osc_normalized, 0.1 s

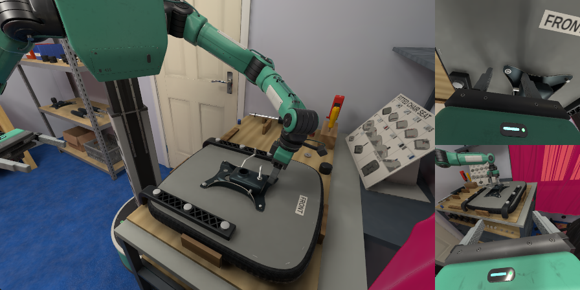R 292 -317 228, 63 73 -26, 76 -65 -1, 110. L 638 271 97, -19 -8 -98, 39 -92 0, 66. Base. Camera 947 -195 523, -70 51 -51, 59 80 -1

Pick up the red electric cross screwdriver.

[0.000, 0.000, 0.000, 0.000, 0.000, 0.000, -1.00, 0.000, -0.001, 0.018, 0.000, 0.000, 0.000, -0.19, 0.000, 0.000, 0.000]
